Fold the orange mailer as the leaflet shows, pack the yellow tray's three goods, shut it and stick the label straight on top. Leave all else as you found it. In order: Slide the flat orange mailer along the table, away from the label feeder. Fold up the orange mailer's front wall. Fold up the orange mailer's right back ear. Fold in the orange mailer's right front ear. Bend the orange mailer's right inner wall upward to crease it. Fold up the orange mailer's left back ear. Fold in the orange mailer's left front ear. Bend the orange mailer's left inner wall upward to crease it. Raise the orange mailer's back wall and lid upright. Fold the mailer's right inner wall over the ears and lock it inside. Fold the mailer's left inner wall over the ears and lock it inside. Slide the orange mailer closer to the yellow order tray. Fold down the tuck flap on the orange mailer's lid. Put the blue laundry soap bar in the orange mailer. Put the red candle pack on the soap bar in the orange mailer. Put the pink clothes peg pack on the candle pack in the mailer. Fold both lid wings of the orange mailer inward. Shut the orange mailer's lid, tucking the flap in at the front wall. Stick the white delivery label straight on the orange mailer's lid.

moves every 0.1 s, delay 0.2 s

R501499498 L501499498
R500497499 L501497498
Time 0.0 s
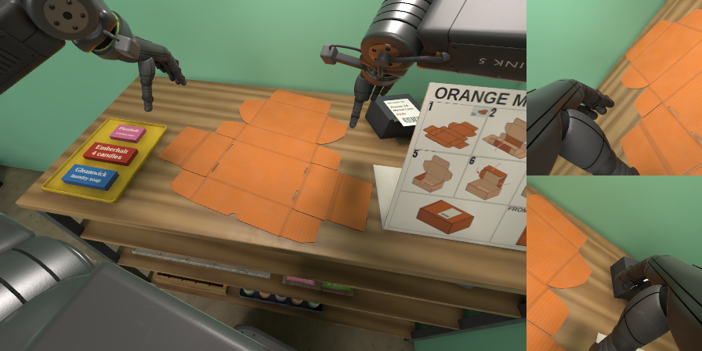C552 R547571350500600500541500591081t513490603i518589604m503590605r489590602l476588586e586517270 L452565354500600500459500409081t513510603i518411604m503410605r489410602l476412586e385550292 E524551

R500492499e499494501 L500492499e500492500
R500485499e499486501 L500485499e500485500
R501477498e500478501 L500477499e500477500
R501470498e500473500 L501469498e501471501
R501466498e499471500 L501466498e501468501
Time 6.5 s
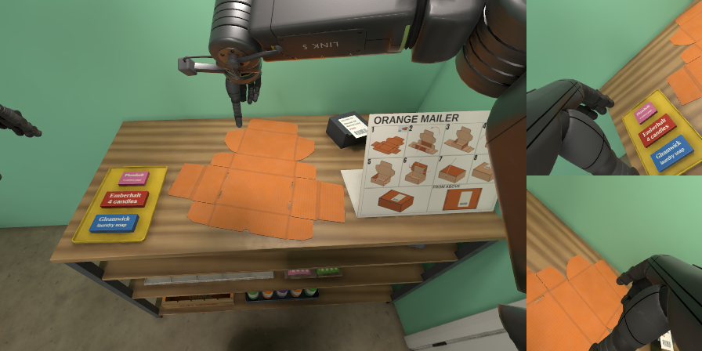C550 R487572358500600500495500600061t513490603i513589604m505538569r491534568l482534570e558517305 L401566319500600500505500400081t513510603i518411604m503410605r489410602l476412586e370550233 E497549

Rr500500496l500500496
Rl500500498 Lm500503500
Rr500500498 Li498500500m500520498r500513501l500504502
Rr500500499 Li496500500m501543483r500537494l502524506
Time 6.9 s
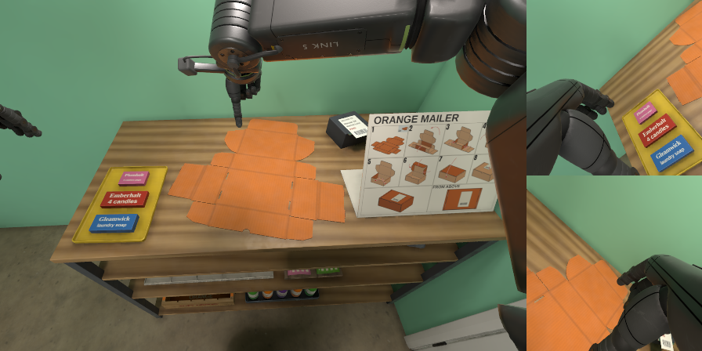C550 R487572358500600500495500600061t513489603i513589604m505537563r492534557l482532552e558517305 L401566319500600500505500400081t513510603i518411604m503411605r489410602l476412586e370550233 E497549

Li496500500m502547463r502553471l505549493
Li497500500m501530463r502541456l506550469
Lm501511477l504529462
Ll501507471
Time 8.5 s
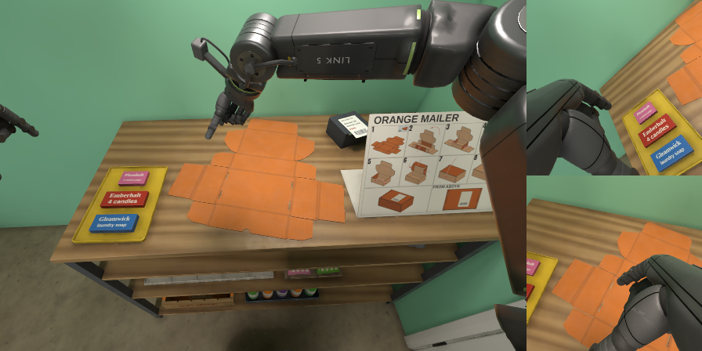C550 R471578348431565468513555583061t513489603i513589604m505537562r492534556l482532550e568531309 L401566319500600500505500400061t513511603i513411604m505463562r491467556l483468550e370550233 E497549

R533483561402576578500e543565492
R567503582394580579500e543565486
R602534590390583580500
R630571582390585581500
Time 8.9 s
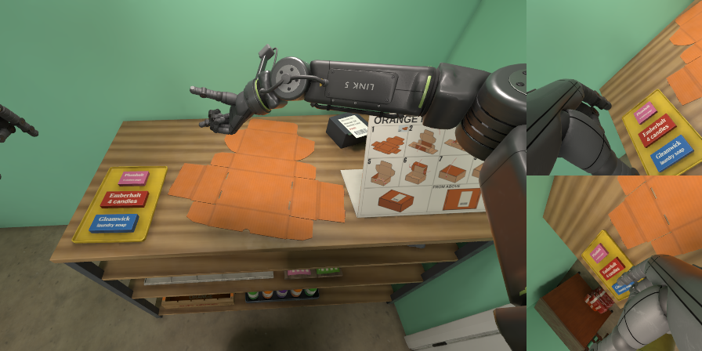C550 R471569361406475524474597499061t513489603i513589604m505537562r492534556l482532550e581550308 L401565319500600500505500400061t513511603i513411604m505463562r491467556l483468550e369550233 E497549

R644600559395586580500
R637610532406583574500
R613602508420577565500e521533476
R584588489432569555500e511521485
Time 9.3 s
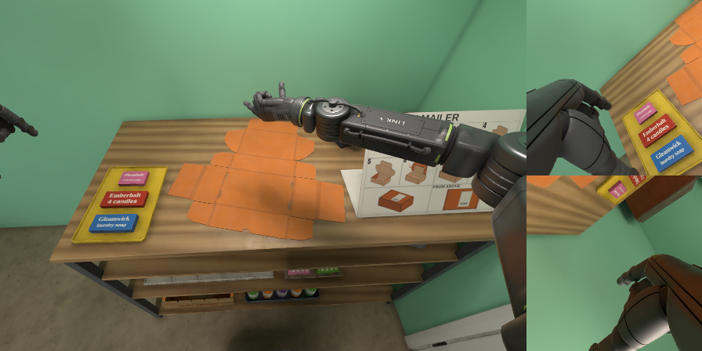C550 R512591389491513599401511490061t513489603i513589604m505537562r492534556l482532550e594568298 L400565319500600500505500400061t513511603i513411604m505463562r491467556l483468550e369550233 E497549

R560575476440562546500e504514492
R544564467447555538500
R530552463453548531500
R520540463460540525500
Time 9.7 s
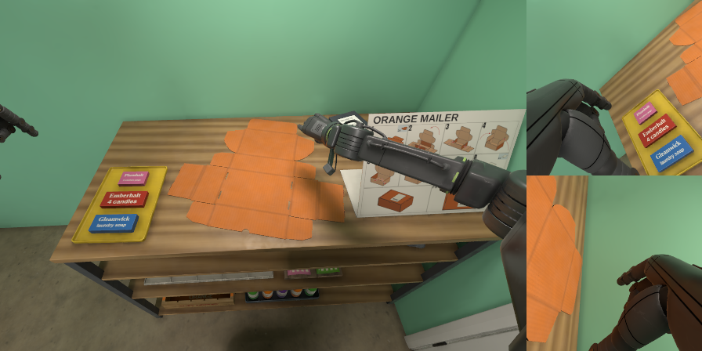C550 R541622386522584550431476569061t513489603i513589604m505537562r492534556l482532550e598574294 L400566319500600500505500400061t513511603i513411604m505463562r491467556l483468550e369550233 E497549

R512528468468532519500
R507518475477523514500
R504509484486514508500
R502504491493507504500
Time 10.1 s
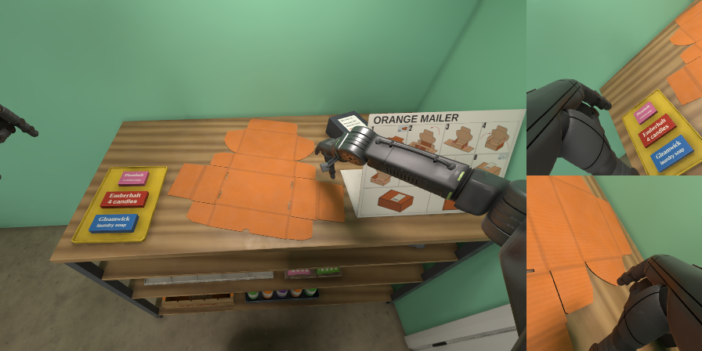C550 R547635373507600503473499596061t513489603i513589604m505537562r492534556l482532550e598577292 L400566319500600500505500400061t513511603i513411604m505463562r491467556l483468550e369550233 E497549

hold
hold
hold
hold
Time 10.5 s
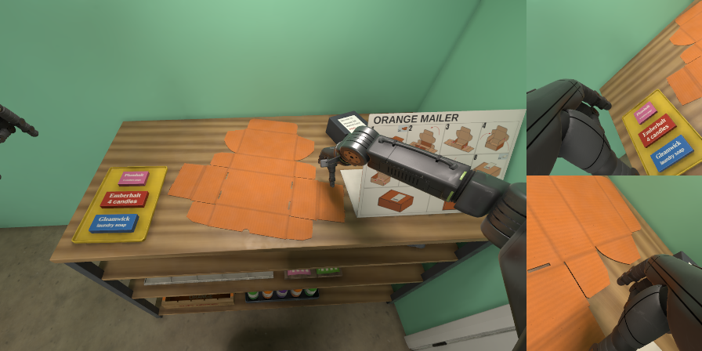C550 R547637370501600493481507598061t513489603i513589604m505537562r492534556l482532550e598577292 L400566319500600500505500400061t513511603i513411604m505463562r491467556l483468550e369550233 E497549

hold
hold
R501499499
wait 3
L498501499500499499500
L494503500500498498500
L488508502500495496500
L482513504500493494500
Re499500501 L476521506500490491500e501521495
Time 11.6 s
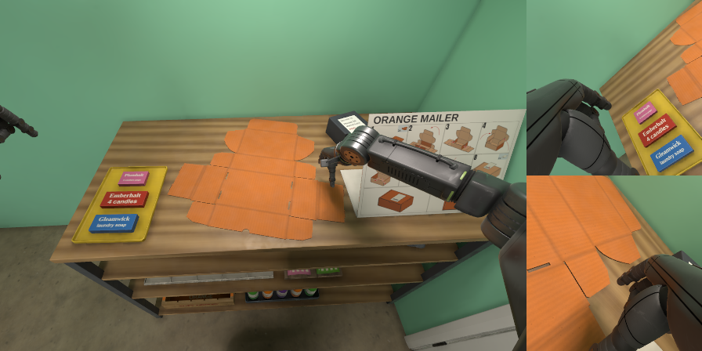C550 R547637370502600493481507598061t513489603i513589604m505537562r492534556l482532550e598577292 L399566319501600500506500400061t513511603i513411604m505463562r491467556l483468550e369551233 E497549

L472528508500488488500e502529497
L471537511500487486500e503535498
L475546515499488484500e505539503
L481556519499488484500e508544508
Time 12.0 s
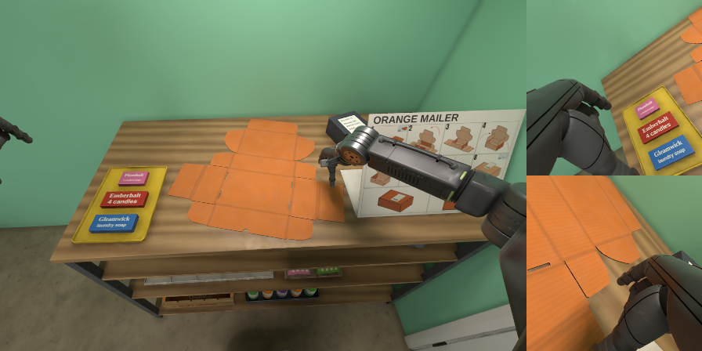C550 R547637370501600493481507598061t513489603i513589604m505537562r492534556l482532550e598577292 L392573321512599500517498401061t513511603i513411604m505463562r491467556l483468550e370560231 E497549

L492564525498490483500e511547516
L505571531497492483500e515548525
L522574538496496484500e519547535
L539574545496500486500e523544545
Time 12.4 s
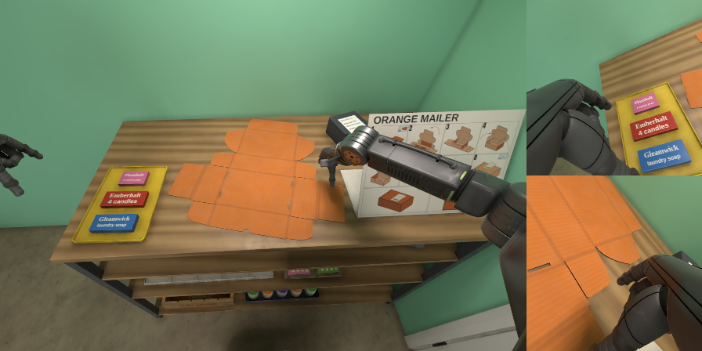C550 R548637370502600493481507598061t513489603i513589604m505537562r492534556l482532550e598577292 L386591328531595501528492404061t513511603i513411604m505463562r491467556l483468550e373574235 E497549

L557570551495504489500e527538554
L571563554496507494500e531530561
L582553555497510498500e535521566
L587542553498513503500e537510568
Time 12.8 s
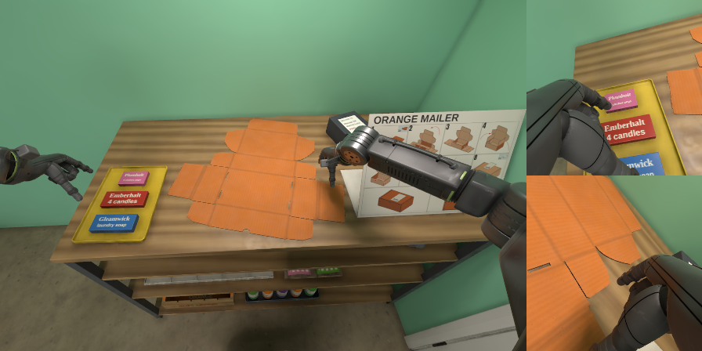C550 R548637370502600493481507598061t513489603i513589604m505537562r492534556l482532550e598577292 L399615342546589495526481405061t513511603i513411604m505463562r491467556l483468550e381587251 E497549

L587531550500515508500e539500569
L581520547502516512500e539490566
L573511543504516516500e539482562
L562503539505516518500e538476556
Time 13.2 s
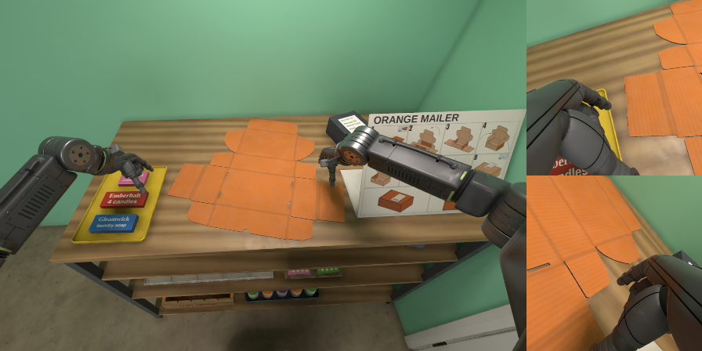C550 R547637370502600493481507598061t513489603i513589604m505537562r492534556l482532550e598577292 L426629359542590486513479403061t513511603i513411604m505463562r491467556l483468550e393589272 E497549

R500499498 L550497535507514519500e535473549
L538492531508512519500e531471541
L528489527508510518500e527472533
L519488522507508516500e524475527
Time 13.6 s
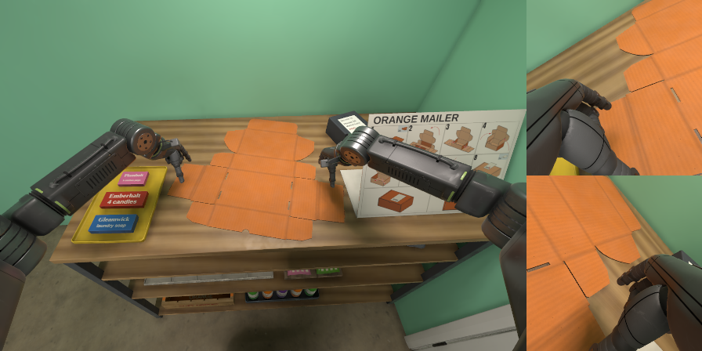C550 R547637370502600493481507598061t513489603i513589604m505537562r492534556l482532550e598577291 L445631372521597485499485401061t513511603i513411604m505463562r491467556l483468550e404581288 E497549

L513488517506506513500e519480520
L507490512505504509500e514486514
L503494507503503505500
hold
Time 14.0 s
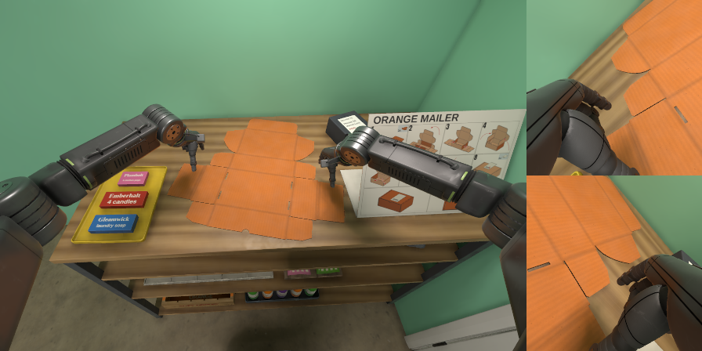C550 R547637369501600493481507598061t513489603i513589604m505537562r492534556l482532550e598577291 L451628380503600491492491401061t513511603i513411604m505463562r491467556l483468550e410574295 E497549

hold
L500499499
hold
hold
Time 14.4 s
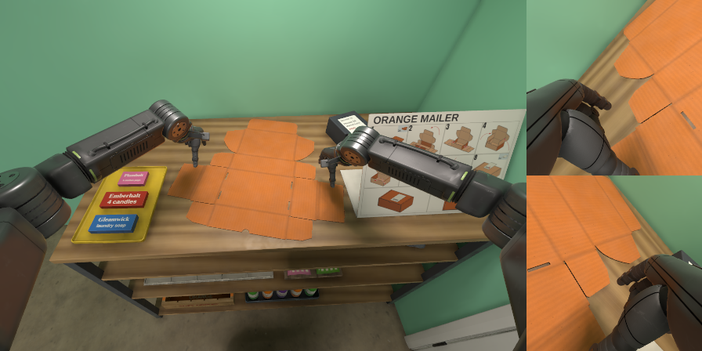C550 R547637369501600493481507598061t513489603i513589604m505537562r492534556l482532550e598577291 L451627381500600493491493401061t513511603i513411604m505463562r491467556l483468550e411573296 E497549

hold
L500499498
L499499497
L499498497
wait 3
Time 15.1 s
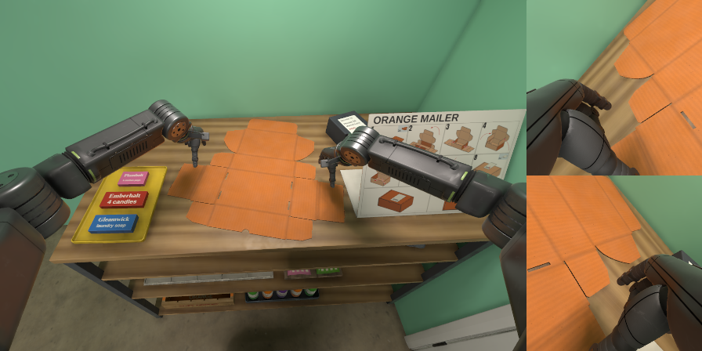C550 R547637369501600493481507598061t513489603i513589604m505537562r492534556l482532550e598577291 L451627381500600493491493401061t513511603i513411604m505463562r491467556l483468550e410573296 E497549

hold
R502514498 L497519504
R505529497 L494539509
R506540497 L492557514500499501500
R506541498 L492560515
R504533498 L493555512
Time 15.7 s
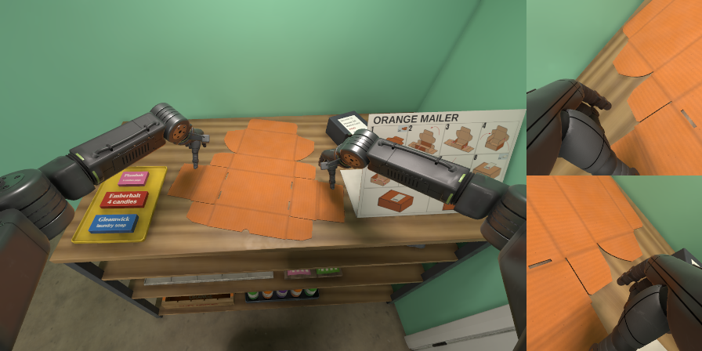C550 R548642369501600493481507598061t513489603i513589604m505537562r492534556l482532550e597580291 L450634383500600493491493401061t513511603i513411604m505463562r491467556l483468550e415577297 E497549

R501524496500500500500 L495545506
R495513493 L500529497
R491505490 L504516488
R490501484 L502506476e476504489
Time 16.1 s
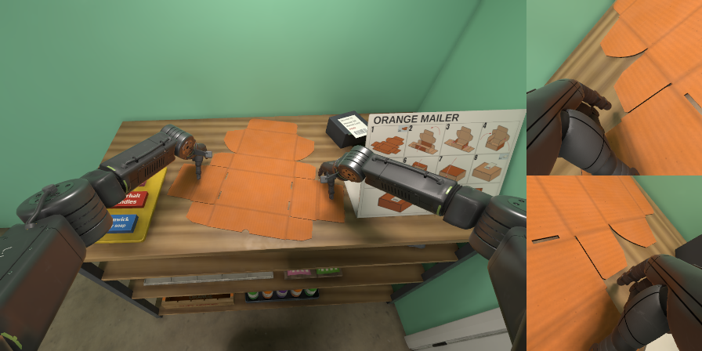C550 R549653368501600493481507598061t513489603i513589604m505537562r492534556l482532550e595584290 L448651387499600492491492401061t513511603i513411604m505463562r491467556l483468550e425583298 E497549

R492499479 L498502465e461502483
R494499476 L494500457
R494499474 L493499454
R495499474 L493499453
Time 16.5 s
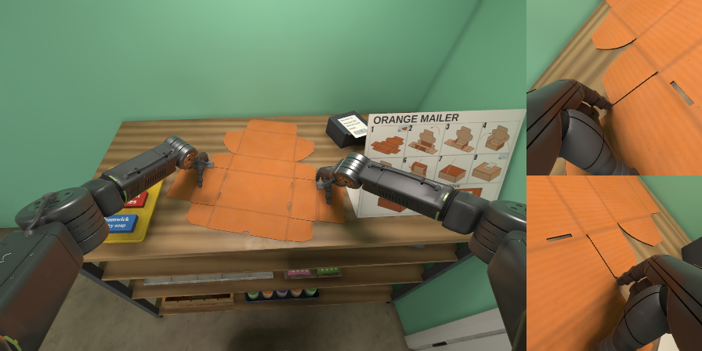C550 R547654364501600493481507598061t513489603i513589604m505537562r492534556l482532550e597585288 L448654380499600493492493401061t513511603i513410604m505463562r491467556l483468550e415584293 E497549

R495500474 L493499453
R495500474 L493500453
R495500474e509498492 L493499453
R495499474 L494500454i500502501
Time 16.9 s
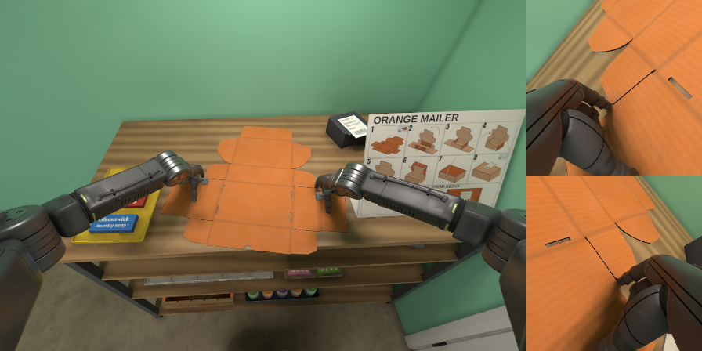C550 R545654356501600493481507598061t513489603i513589604m505537562r492534556l482532550e601585284 L446654365499600494492494401061t513511603i513410604m505463562r491467556l483468550e402585284 E497549

R495499474 L494499454
R494499474 L494500454e476495476
R494499474 L494500453
R494500473 L494500453
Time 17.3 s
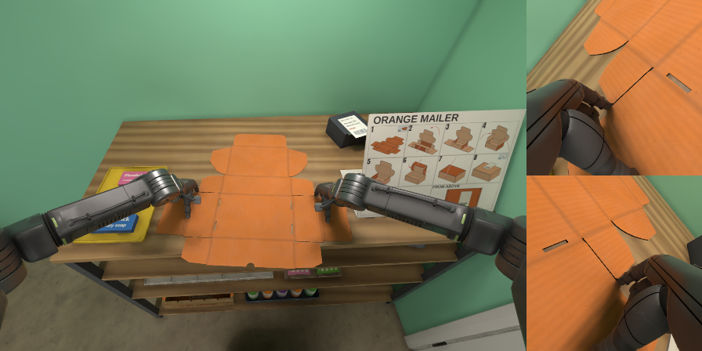C550 R544654348501600493481507598061t513489603i513589604m505537562r492534556l482532550e604585282 L444654351499600494492494401061t513511603i513411604m505463562r491467556l483468550e393585276 E497549

R495500475 L495500455
R496500480 L497500466
R498499487 L498499480
R502495496 L497495494
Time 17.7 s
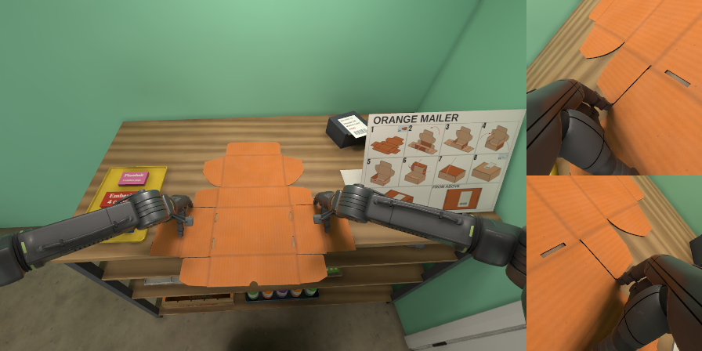C550 R542654340501600493481507598061t513489603i513589604m505537562r492534556l482532550e606586279 L442654336499600494492494401061t513511603i513411604m505463562r491467556l483468550e386583268 E497549

R504489502 L495490501
R501480501 L499480501i500499500
R497474497 L504474497
R496478494 L505477495
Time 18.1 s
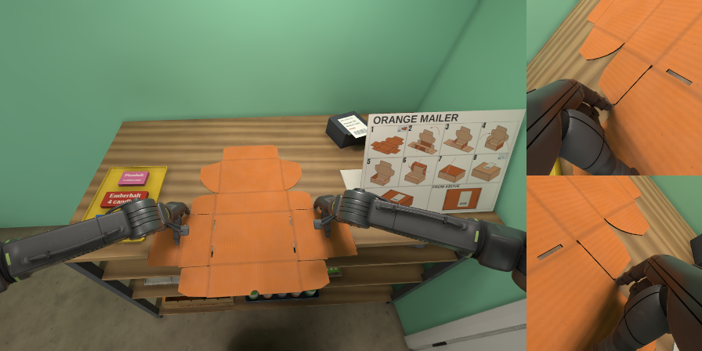C550 R542652339501600493481507598061t513489603i513589604m505537562r492534556l482532550e607584278 L441652334499600493492493401060t513511603i513412604m505463562r491467556l483468550e385582266 E497549

hold
R499495498
hold
hold
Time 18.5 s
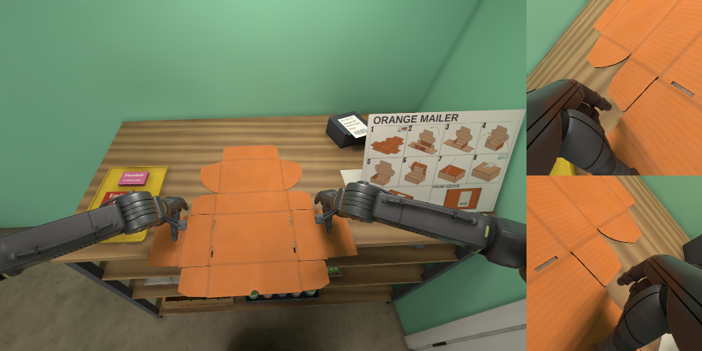C550 R541646338501600493481507598061t513489603i513589604m505537562r492534556l482532550e608583278 L442646333499600493492493401060t513511603i513412604m505463562r491467556l483468550e384580267 E497549

hold
hold
B499500500
R500499499 B491501500
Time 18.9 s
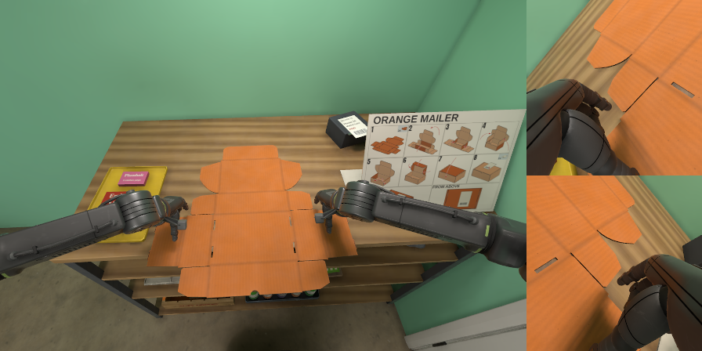C550 R541646338501600493481507598061t513489603i513589604m505537562r492534556l482532550e608583278 L442646333499600493492493401060t513511603i513412604m505463562r491467556l483468550e384580266 E497549

B478503501
B469504502
B472504502
hold
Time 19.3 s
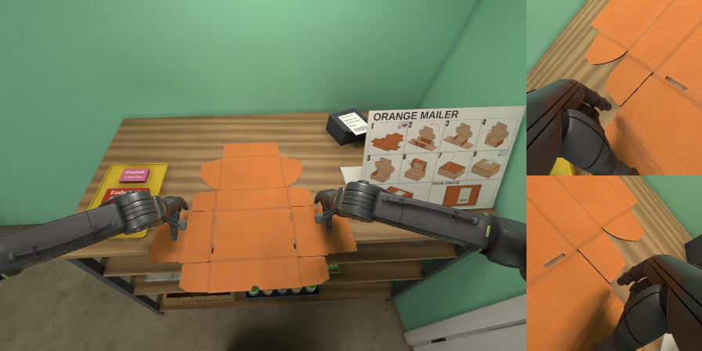C550 R541646336501600493481507598061t513489603i513589604m505537562r492534556l482532550e608582276 L442646332499600493492493401060t513511603i513412604m505463562r491467556l483468550e383580264 E497549

hold
hold
hold
hold
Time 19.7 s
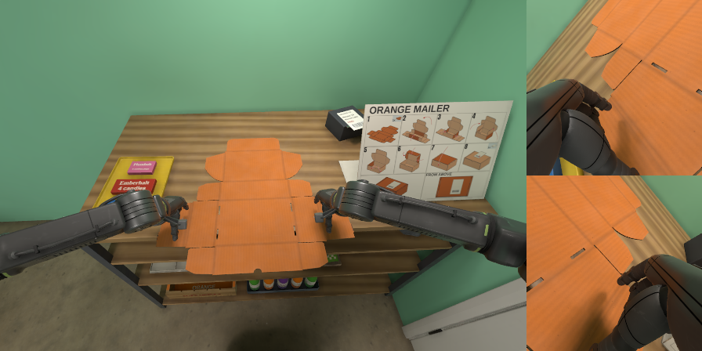C550 R541646338501600493481507598061t513489603i513589604m505537562r492534556l482532550e607583279 L442646333499600493492493401060t513511603i513412604m505463562r491467556l483468550e384580267 E497549

hold
hold
hold
hold
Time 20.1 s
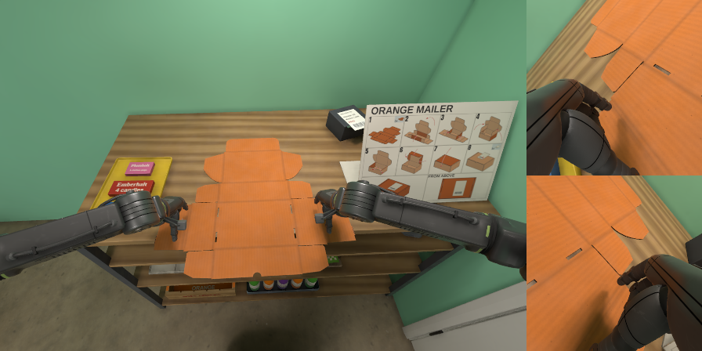C550 R541646338501600493481507598061t513489603i513589604m505537562r492534556l482532550e608583279 L442646333499600493492493401060t513511603i513412604m505463562r491467556l483468550e384580267 E497549

hold
hold
hold
hold
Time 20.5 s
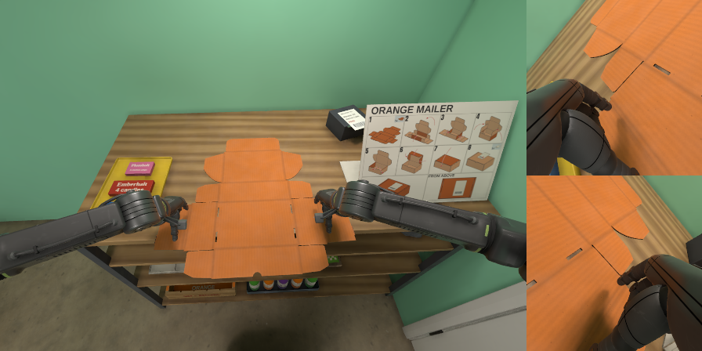C550 R541646338501600493481507598061t513489603i513589604m505537562r492534556l482532550e607583278 L442646333499600493492493401060t513511603i513412604m505463562r491467556l483468550e384580266 E497549

R487498481507497502500t500503501i500498501 L508499506501508500500
R475496463513495504500t500508501i500492501 L516499514501516499500
R464495447518492505500t500510498i500489497 L523499520501522499500
R461493441520492506500t500511493i500488492 L526498521502524498500
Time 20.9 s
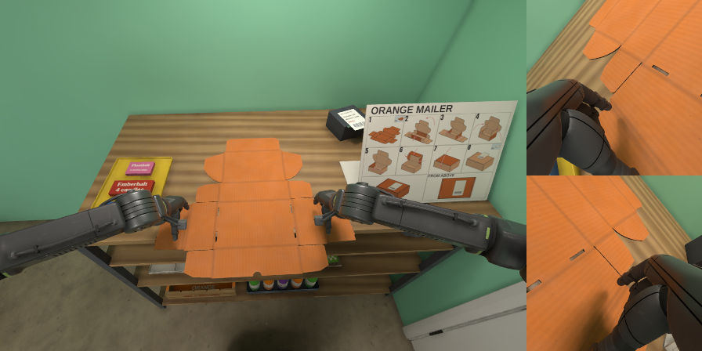C550 R538646334500600499479501598056t513492604i513586605m505537562r492534556l482532550e608584276 L444646335499600493485493401060t513511603i513412604m505463562r491467556l483468550e385580268 E497549

R459493439521491507500t500511488i500491489 L526498522502525498500
R459494440521491508500t500510492i500494494e493529477 L526498522502525498500
R459496441521491508500t500512498i501490498m500500498r500500498l501501498e489531477 L526498522502525499500
R460500445520491507500t500501497i500498495m501500500r500500499l501500500 L526498522502525499500
